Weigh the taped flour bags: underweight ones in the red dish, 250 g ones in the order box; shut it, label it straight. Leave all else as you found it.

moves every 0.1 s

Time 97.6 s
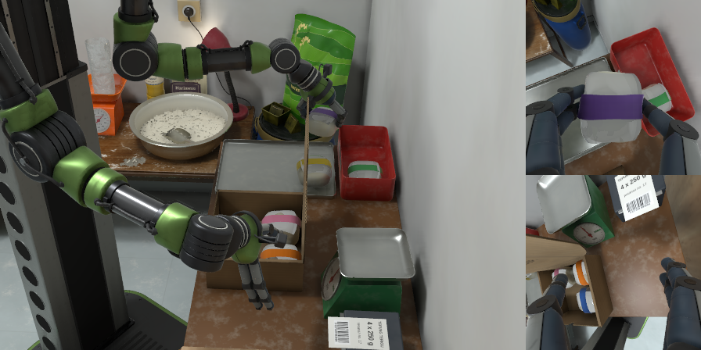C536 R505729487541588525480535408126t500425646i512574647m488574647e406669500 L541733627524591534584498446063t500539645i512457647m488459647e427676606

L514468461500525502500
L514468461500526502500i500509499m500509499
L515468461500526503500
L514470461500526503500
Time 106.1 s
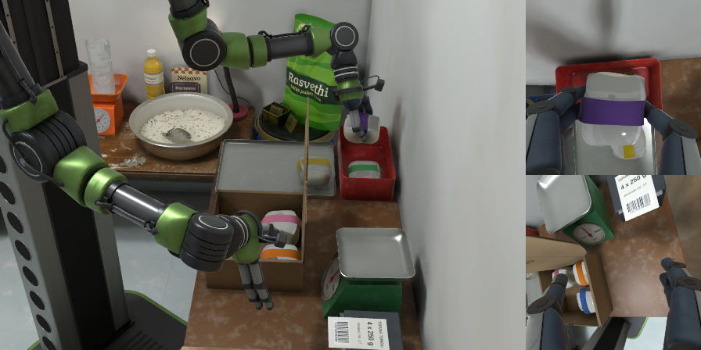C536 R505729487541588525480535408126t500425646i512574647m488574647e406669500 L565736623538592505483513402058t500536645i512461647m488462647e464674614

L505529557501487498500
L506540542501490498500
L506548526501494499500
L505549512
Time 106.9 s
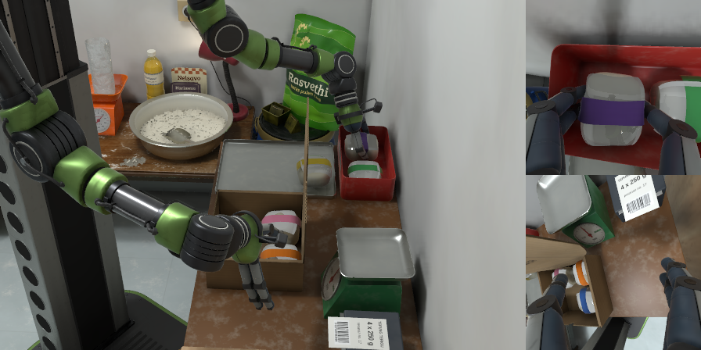C536 R505729487541588525480535408126t500425646i512574647m488574647e406669500 L569762638538592511494514401058t500536645i512461647m488462647e476669622

L500521500
hold
hold
hold
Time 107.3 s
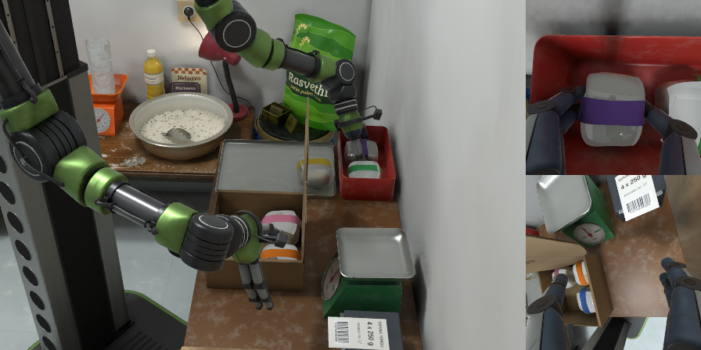C536 R505729487541588525480535408126t500425646i512574647m488574647e406669500 L569767638538592511494514401058t500536645i512461647m488462647e480667623

hold
hold
hold
Lt500497500i500504500m500504500
Lt500509501i500494500m500493500
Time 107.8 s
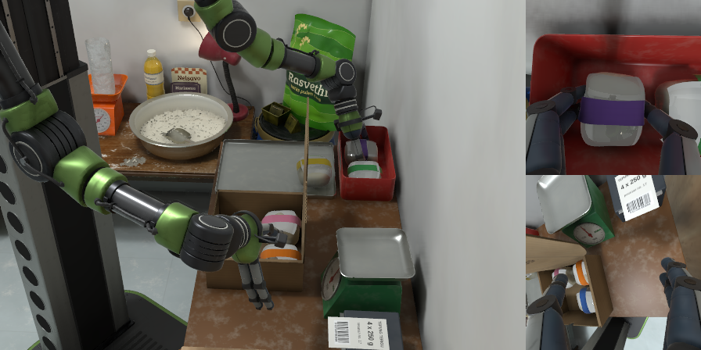C536 R505729487541588525480535408126t500425646i512574647m488574647e406669500 L569767638538592511494514401060t500538645i512460647m488461647e480667624

Lt500517501i500487500m500485500
Lt500516500i500488499m500486499
Lt500514499i500491499m500488499
L499499499t500510499m500495500
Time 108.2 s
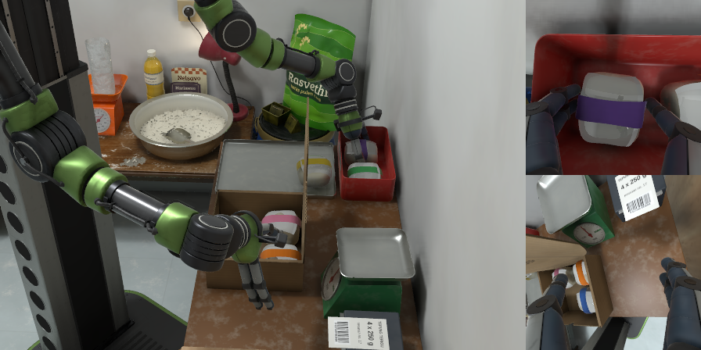C536 R505729487541588525480535408126t500425646i512574647m488574647e406669500 L569767638538592511494514401092t500555645i512446646m488446647e480667624

Lt500507499i500498500m500499500
Li500501500
hold
Lt500501500
Lt500499500
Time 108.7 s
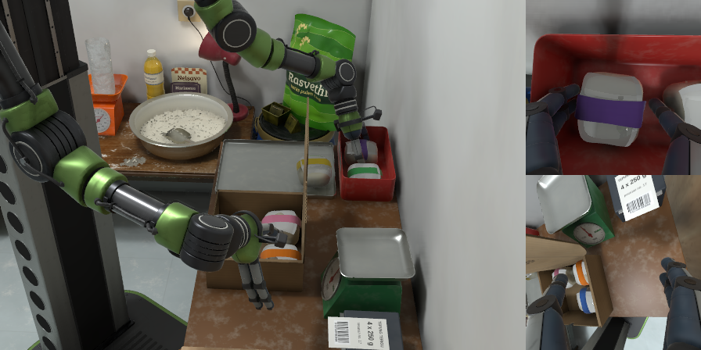C536 R505729487541588525480535408126t500425646i512574647m488574647e406669500 L569767638538592511494514401096t500559645i512446646m488446647e480667623

hold
L499498500t500498500
Lt500498500
hold
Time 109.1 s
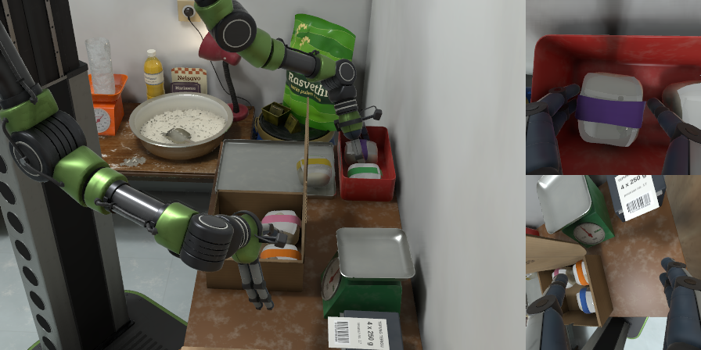C536 R505729487541588525480535408126t500425646i512574647m488574647e406669500 L569767638538592511494514401094t500557645i512446646m488446647e480667623

L499497499t500499500
L499489499t500499501
L498478499
L495462499t500499500
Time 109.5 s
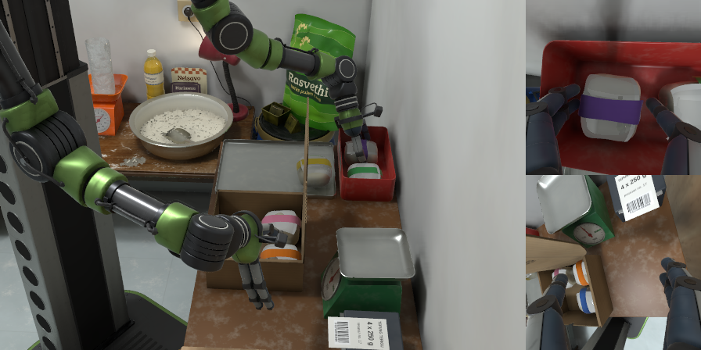C536 R505729487541588525480535408126t500425646i512574647m488574647e406669500 L569763637538592511494514401093t500556646i512446646m488446647e478668623

L490449497
L476450490499498499500
L461458482497497498500
L447474474496497498500
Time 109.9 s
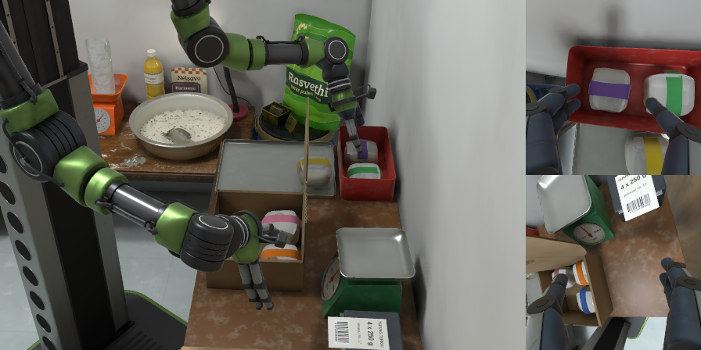C536 R505729487541588525480535408126t500425646i512574647m488574647e406669500 L562748634539592510496512401092t500555645i512446646m488446647e465673617

L441487469495496498500
L437496467494496498500
L437501466494496498500
L439506467494496497500
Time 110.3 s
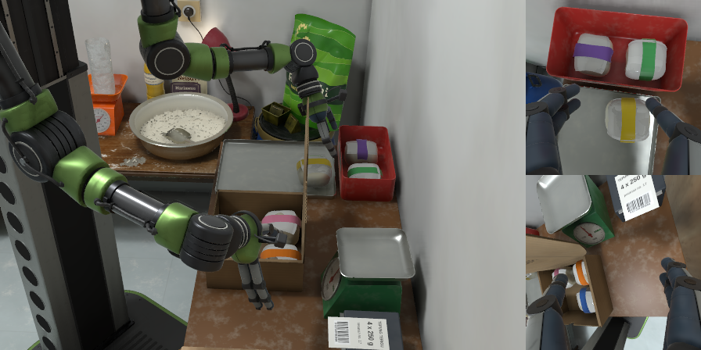C536 R505729487541588525480535408126t500425646i512574647m488574647e406669500 L543747623541591506501506400092t500555645i512446646m488446647e443677609

L444510470495496497500
L457516477496497498500
L472519486
L486516493
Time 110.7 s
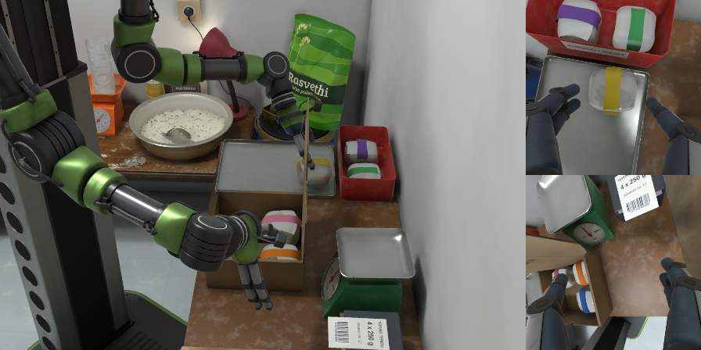C536 R504729486541588525480535408126t500425646i512574647m488574647e406669500 L529752616542591504504502400092t500555645i512446646m488446647e428676604

L494510498499500500500
hold
hold
L499499500
hold
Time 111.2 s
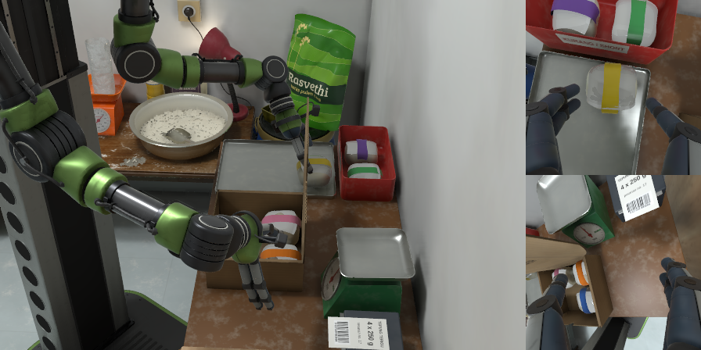C536 R505729487541588525480535408126t500425646i512574647m488574647e406669500 L529754616542591503504502400092t500555645i512446646m488446647e427676603

L501503500t500504500i500496500m500496500
L506511502
L511520503
L514526504
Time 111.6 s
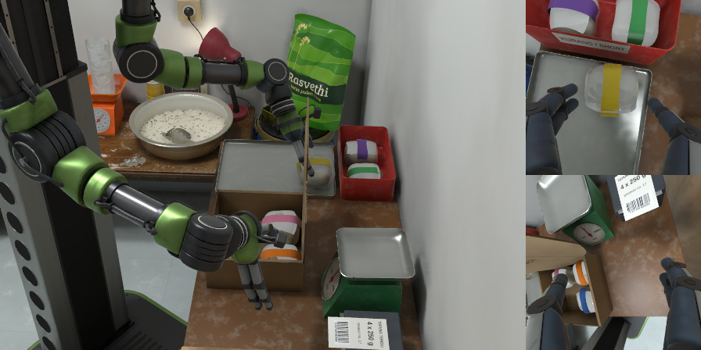C536 R504729486541588525480535408126t500425646i512574647m488574647e406669500 L530756616542591503504502400098t500558645i512443646m488442647e430677604

L514528503t500501500
L512526502
L509520501
L505512501
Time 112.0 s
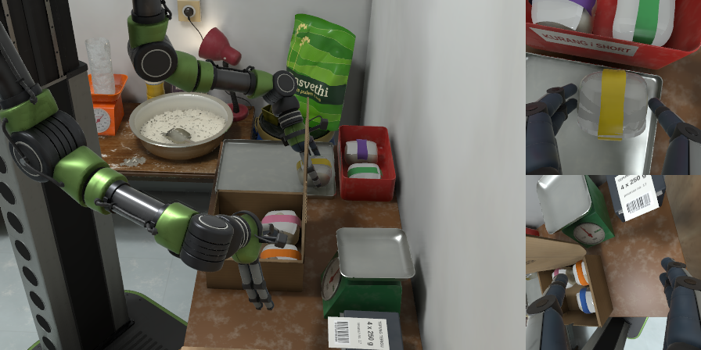C536 R505729487541588525480535408126t500425646i512574647m488574647e406669500 L535765617542591503504502400100t500559645i512442646m488442647e437677607

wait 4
L499499500
hold
hold
hold
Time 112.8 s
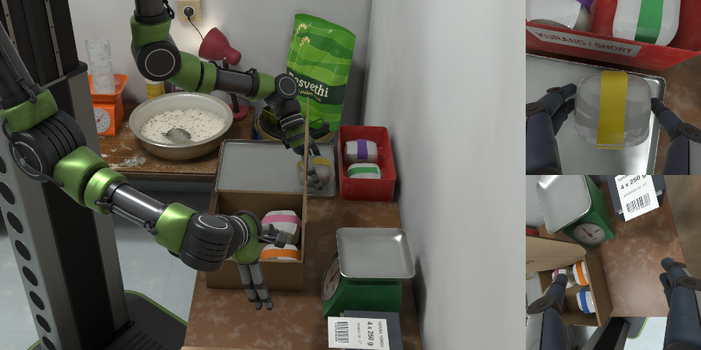C536 R505729487541588525480535408126t500425646i512574647m488574647e406669500 L536767617542591503504502400100t500559645i512442646m488442647e438677607

Lt500492500i500509500m500507500
Lt500488500i500513500m500512500
L500500500t500488500i500513500
Lt500499500i500513500m500512500
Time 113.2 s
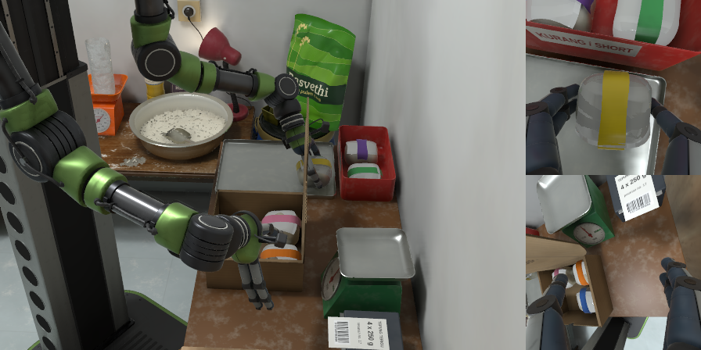C536 R505729487541588525480535408126t500425646i512574647m488574647e406669500 L536767617542591503504502400088t500553645i512448646m488447646e438677608

Lt500498500i500503500m500502500
L499499499t500493501i500505501m500504501
Lt500487501i500507501m500506501
Lt500486501i500510501m500509501
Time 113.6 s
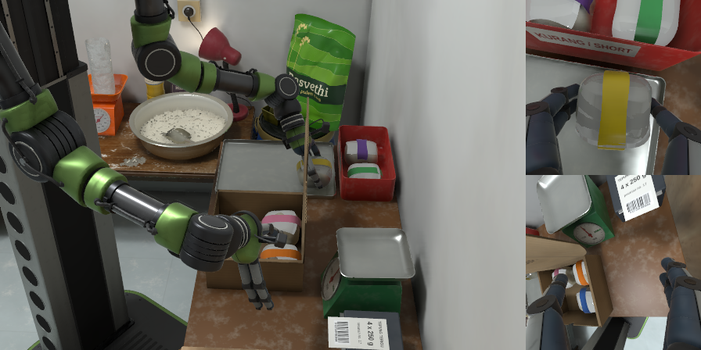C536 R505729487541588525480535408126t500425646i512574647m488574647e406669500 L536767617542591503504502400087t500552645i512448646m488448647e438677608

L499494500m500509500
L499483501
L499467500t500490500
L500450500500501500500
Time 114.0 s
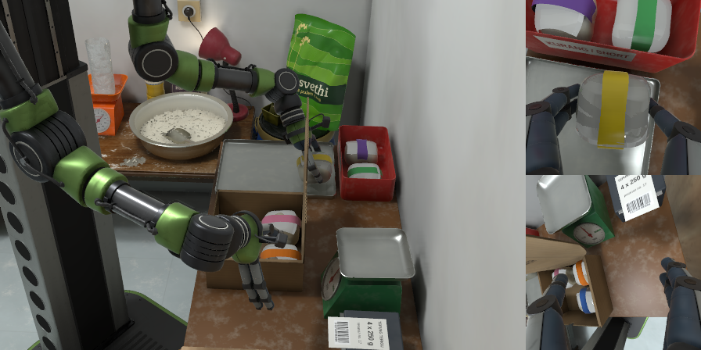C536 R505729487541588525480535408126t500425646i512574647m488574647e406669500 L536761617542591503504502400083t500550646i512450647m488449647e436677607

L502437497500503500500t500490500m500508500
L507431493500506501500i500509500
L513430488500509502500t500490500
L520433483501512502500
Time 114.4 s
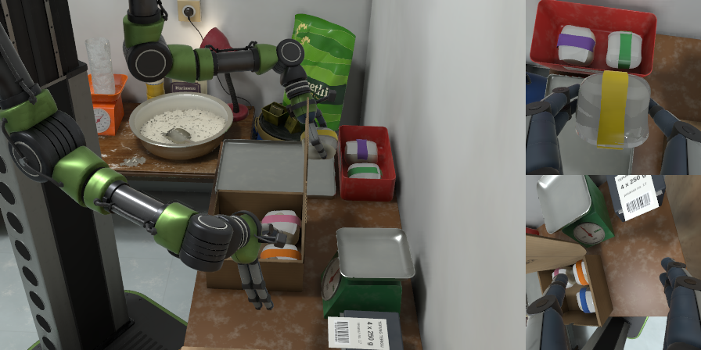C536 R504729487541588525480535408126t500425646i512574647m488574647e406669500 L539740614541591500497502400082t500549646i512450647m488449647e434677606

L524436476501515502500i500510500m500509500
L526441468501518502500
L525448460501520502500
L522457450501521503500
